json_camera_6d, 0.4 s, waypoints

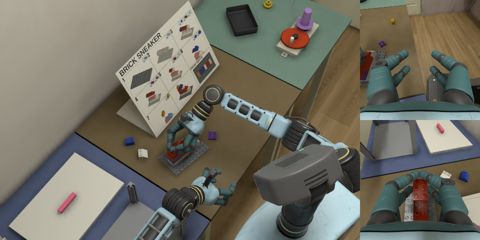R -21 91 1562, -60 78 17, -68 -61 42, 0, tips 19 -7 130, 19 6 130, -19 22 131, -19 -22 131. L 130 193 1430, 61 -15 78, 68 61 -42, 44, tips 19 30 131, 19 -30 131, -19 -29 131, -19 30 131. Base. Camera 1446, -2 -56 -83
{"right": {"position": [-0.021, 0.091, 1.562], "rotation": [-0.428, -0.139, -0.893, -0.676, -0.607, 0.418], "gripper": 0.000, "thumb": [0.019, -0.007, 0.130], "index": [0.019, 0.006, 0.130], "middle": [-0.019, 0.022, 0.131], "ring": [-0.019, -0.022, 0.131]}, "left": {"position": [0.130, 0.193, 1.430], "rotation": [0.409, -0.782, -0.470, 0.678, 0.605, -0.417], "gripper": 0.044, "thumb": [0.019, 0.030, 0.131], "index": [0.019, -0.030, 0.131], "middle": [-0.019, -0.029, 0.131], "ring": [-0.019, 0.030, 0.131]}, "base": [0.000, 0.000, 0.000]}

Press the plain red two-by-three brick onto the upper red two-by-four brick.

{"right": {"position": [-0.021, 0.093, 1.564], "rotation": [-0.428, -0.139, -0.893, -0.676, -0.607, 0.418], "gripper": 0.000, "thumb": [0.019, -0.009, 0.130], "index": [0.019, 0.008, 0.130], "middle": [-0.019, 0.018, 0.130], "ring": [-0.019, -0.018, 0.130]}, "left": {"position": [0.130, 0.193, 1.430], "rotation": [0.409, -0.782, -0.470, 0.678, 0.605, -0.417], "gripper": 0.044, "thumb": [0.019, 0.030, 0.132], "index": [0.019, -0.031, 0.131], "middle": [-0.019, -0.029, 0.131], "ring": [-0.019, 0.029, 0.131]}, "base": [0.000, 0.000, 0.000]}
